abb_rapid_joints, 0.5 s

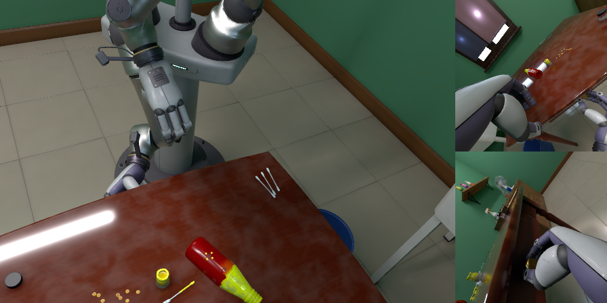R joints -37 99 72 27 -65 82, 609 208 37, 62 79 1, 74 -58 -34, 12, tips 16 36 136, 24 64 137, 6 64 136, -13 61 134. L joints -17 35 104 106 -67 -70, 475 225 234, -8 19 -98, -62 -78 -10, 35, tips 17 -26 137, 25 -77 138, 6 -77 138, -14 -78 134. Camera 1005 516 853, -65 -17 -74, -39 91 13
T_ROB_R: MoveAbsJ [-37.1,99.4,71.8,26.7,-65.5,82.4], vmax, fine, tool0;
T_ROB_R: g_MoveTo 11.9;
T_ROB_R: Set_thumb [16.2,35.6,135.7];
T_ROB_R: Set_index [23.6,64.0,136.9];
T_ROB_R: Set_middle [5.5,63.9,136.4];
T_ROB_R: Set_ring [-12.7,61.3,134.1];
T_ROB_L: MoveAbsJ [-17.0,35.1,104.3,106.4,-66.8,-69.7], vmax, fine, tool0;
T_ROB_L: g_MoveTo 35.0;
T_ROB_L: Set_thumb [16.5,-25.7,136.6];
T_ROB_L: Set_index [24.8,-77.0,137.8];
T_ROB_L: Set_middle [5.5,-77.2,137.8];
T_ROB_L: Set_ring [-14.2,-77.5,133.7];

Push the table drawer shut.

T_ROB_R: MoveAbsJ [-37.5,100.8,66.3,28.2,-61.7,79.9], vmax, fine, tool0;
T_ROB_R: g_MoveTo 0.0;
T_ROB_R: Set_thumb [18.3,52.1,130.7];
T_ROB_R: Set_index [22.6,54.4,133.9];
T_ROB_R: Set_middle [5.5,60.3,134.8];
T_ROB_R: Set_ring [-12.7,61.7,134.1];
T_ROB_L: MoveAbsJ [-17.0,35.2,104.3,106.4,-66.8,-69.7], vmax, fine, tool0;
T_ROB_L: g_MoveTo 35.1;
T_ROB_L: Set_thumb [16.3,-25.3,136.6];
T_ROB_L: Set_index [24.3,-76.4,137.7];
T_ROB_L: Set_middle [5.5,-76.7,137.7];
T_ROB_L: Set_ring [-14.3,-77.6,133.7];
